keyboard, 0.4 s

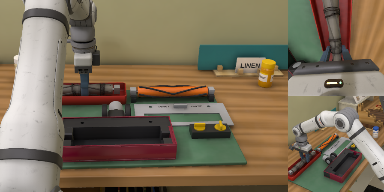R -154 542 1063, 1 100 1, -8 -1 100, 37. Base. Camera 587, 2 47 88, 100 -3 0

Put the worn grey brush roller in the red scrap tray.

> f2 z15
